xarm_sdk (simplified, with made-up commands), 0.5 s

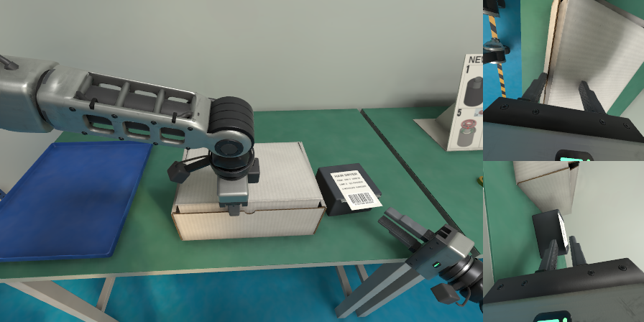R 369 -346 76, 85 53 0, 0 0 100, 24. L 410 -10 137, 24 -1 -97, 97 -2 24, 63. Base. Head -4 44. Camera 122 -6 510, 72 -5 -69, -7 -100 0
right.set_servo_cartesian([369.5, -346.4, 75.9, 90.2, 0.0, 121.7])
right.set_gripper_position(183)
left.set_servo_cartesian([409.9, -9.6, 137.4, 166.2, 0.4, 88.8])
left.set_gripper_position(488)
base.move(0.0, 0.0, 0.0)
head.move(-4.0, 44.0)

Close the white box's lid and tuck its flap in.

right.set_servo_cartesian([369.6, -346.5, 75.9, 90.2, 0.0, 121.7])
left.set_servo_cartesian([409.4, -9.7, 118.9, 170.3, 0.6, 89.0])
left.set_gripper_position(489)
base.move(0.1, -0.1, 0.0)
